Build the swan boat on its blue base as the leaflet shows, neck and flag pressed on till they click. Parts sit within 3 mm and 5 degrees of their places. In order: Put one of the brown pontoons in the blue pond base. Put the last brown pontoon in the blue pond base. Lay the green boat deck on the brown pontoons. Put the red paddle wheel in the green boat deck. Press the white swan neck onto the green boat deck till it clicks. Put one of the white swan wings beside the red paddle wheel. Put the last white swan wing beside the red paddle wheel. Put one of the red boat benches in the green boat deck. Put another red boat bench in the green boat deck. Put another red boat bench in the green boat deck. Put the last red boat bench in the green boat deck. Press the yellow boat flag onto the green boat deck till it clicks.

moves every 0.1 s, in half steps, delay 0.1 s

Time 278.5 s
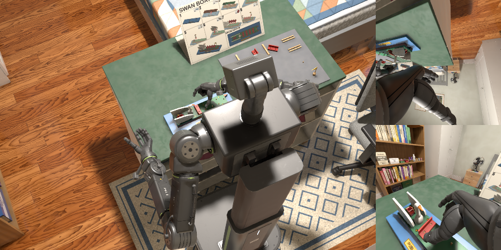C563 R502935505459582460429499571044t513500604i512578605m506536562r492534555l482533550e607887482 L433905446428472564471428437081t513510603i518411604m503410605r489410602l476412586e482874341

B506451567
B505458558
B504466547
B502476534
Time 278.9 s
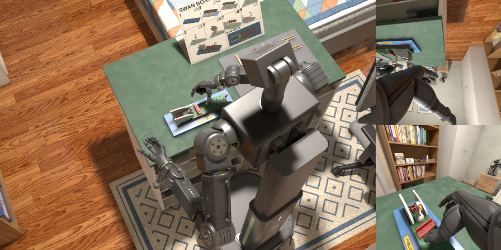C563 R502935507467582453417499556044t513500604i512578605m506536562r492534555l482533550e608887503 L445905435418472550484428433081t513510603i518411604m503410605r489410602l476412586e513874341

B501486519
hold
hold
hold
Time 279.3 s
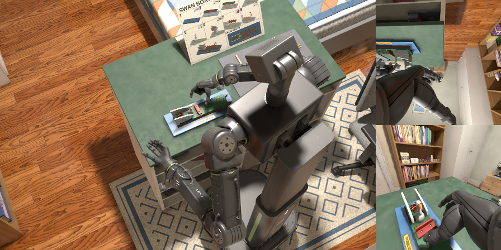C563 R501937507469582452415499552044t513500604i512578605m506536562r492534555l482533550e607887510 L447906433415472546487428432081t513510603i518411604m503410605r489410602l476412586e522874342

hold
hold
hold
hold
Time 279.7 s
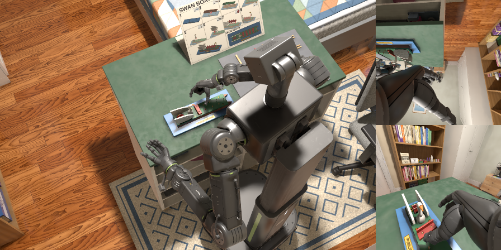C563 R501935506469582452415499552044t513500604i512578605m506536562r492534555l482533550e607887510 L447905432415472546487428432081t513510603i518411604m503410605r489410602l476412586e523874342

hold
R518502503500492500500 L501504496
R537504507500484500500
R567508513500472500500
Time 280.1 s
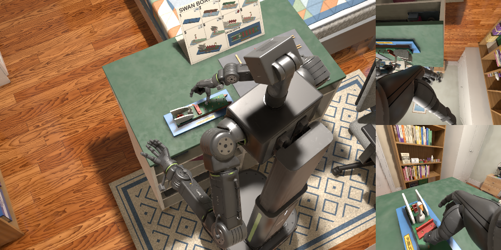C563 R502935507470582451414499551044t513500604i512578605m506536562r492534555l482533550e608886511 L447905432415472546487428432081t513510603i518411604m503410605r489410602l476412586e524874342

R588514518500464500500
R600516522500458500500
R606516524498456499500
R607516522498454499500
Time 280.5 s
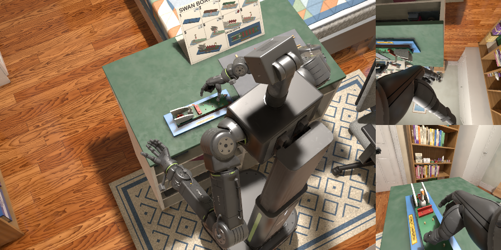C563 R515936509481582447406499533044t513500604i512578605m506536562r492534555l482533550e615878519 L447905432415472546487428432081t513510603i518411604m503410605r489410602l476412586e524874342

R605518521498452499500
R605520521499452502500
R606522519499452502500
R606526519497452500500
